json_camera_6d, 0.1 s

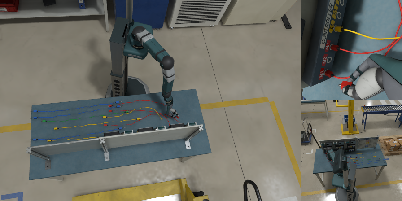R 228 136 1936, 78 61 12, -52 54 66, 1, tips 16 36 124, 16 58 125, 6 45 63. Base. Camera 2802, 11 -37 -92
{"arm": {"position": [0.228, 0.136, 1.936], "rotation": [-0.338, 0.584, -0.738, -0.520, 0.538, 0.664], "gripper": 0.001, "thumb": [0.016, 0.036, 0.124], "index": [0.016, 0.058, 0.125], "middle": [0.006, 0.045, 0.063]}, "base": [0.000, 0.000, 0.000]}

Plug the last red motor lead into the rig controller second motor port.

{"arm": {"position": [0.211, 0.163, 1.931], "rotation": [-0.518, 0.582, -0.627, -0.487, 0.401, 0.776], "gripper": 0.000, "thumb": [0.020, 0.069, 0.108], "index": [0.023, 0.025, 0.107], "middle": [0.006, 0.045, 0.062]}, "base": [0.000, 0.000, 0.000]}
